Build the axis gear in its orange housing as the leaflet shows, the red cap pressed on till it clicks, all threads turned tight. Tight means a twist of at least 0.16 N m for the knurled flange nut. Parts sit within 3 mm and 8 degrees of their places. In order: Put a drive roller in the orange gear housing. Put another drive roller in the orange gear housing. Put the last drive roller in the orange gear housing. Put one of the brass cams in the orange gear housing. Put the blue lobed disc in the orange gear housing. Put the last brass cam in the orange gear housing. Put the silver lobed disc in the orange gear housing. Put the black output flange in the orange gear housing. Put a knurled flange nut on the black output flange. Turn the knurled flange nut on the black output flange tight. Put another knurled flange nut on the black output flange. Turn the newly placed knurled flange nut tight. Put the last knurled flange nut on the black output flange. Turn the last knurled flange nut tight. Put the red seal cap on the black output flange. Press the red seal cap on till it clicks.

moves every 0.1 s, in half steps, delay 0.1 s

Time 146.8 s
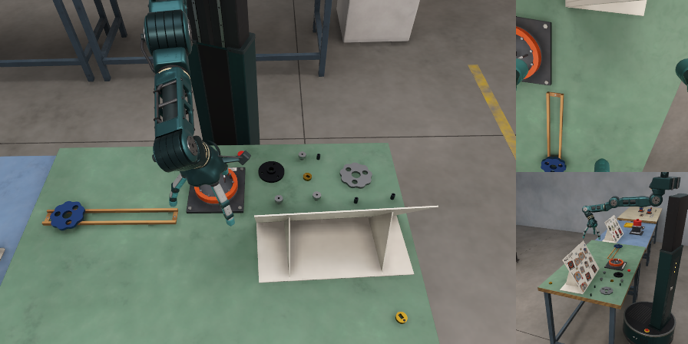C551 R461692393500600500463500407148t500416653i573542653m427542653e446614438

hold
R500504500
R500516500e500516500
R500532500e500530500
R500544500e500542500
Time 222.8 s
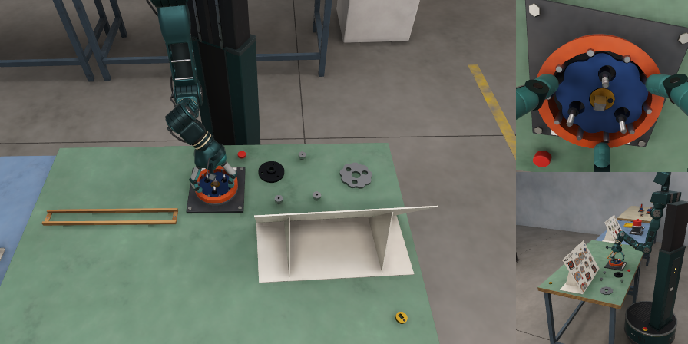C551 R453746450500600500407500536094t500445653i548528652m452528652e431717515

R506414491500510500500t500511500i490494500m510494500
R511398483500522500500t500512500i490494500m510494500
R515396470499532499500t500512500i490494500m510494500
R518404462496538499500t500513500i490494500m510494500
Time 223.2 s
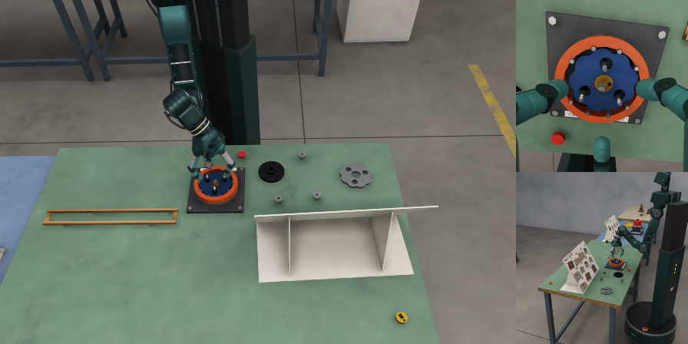C551 R454730448500600499410500543072t500456653i538522653m461522653e432715505

R515426462493532499500t500502500i498499500m502499500
R513450470493520499500t500508497i490494497m510494497
R506474483496510499500t500503500i498499500m502499500
Ri496498500m504498500
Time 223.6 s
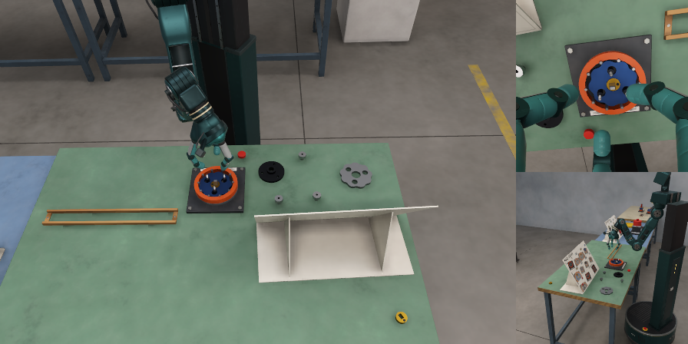C551 R458713440501600495421504562053t500466652i530518652m469518652e436710492

R500500500t500503499i495497499m505497499
Rt500514495i481489493m519489493
Rt500502500i498499500m502499500
Rt500496502i505503502m496502502 B498500498
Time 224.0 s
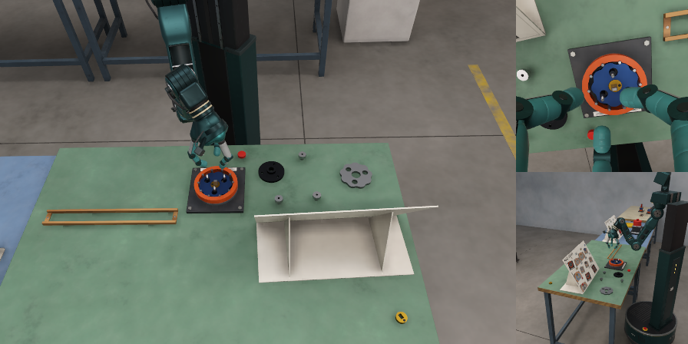C551 R458712439501600495422504563035t500473651i522513650m478513650e437709491

B495500494
B491500490
B488500486
B484500482
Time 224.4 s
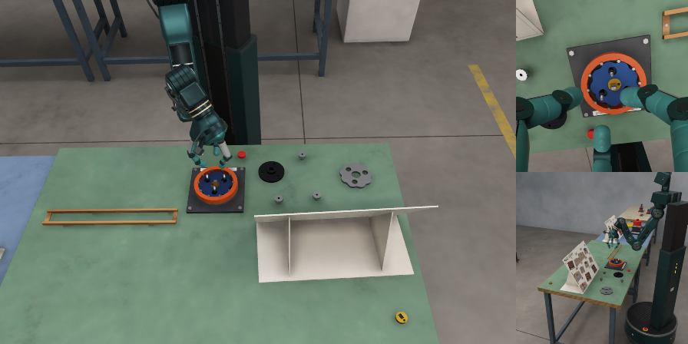C551 R457712440501600495423504564043t500470653i526515652m475515652e437709493

B481500477
R500500500 B477501473
B474501469
B470501467
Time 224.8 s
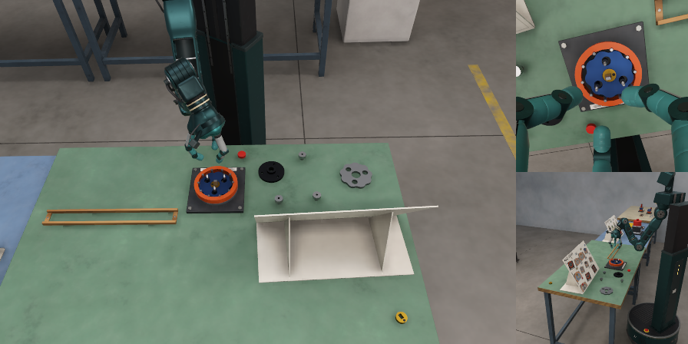C551 R455712446500600495428504569044t500470653i527515652m474515652e438709500

B467501464
B464501459
B461502455
R499500501 B458502451
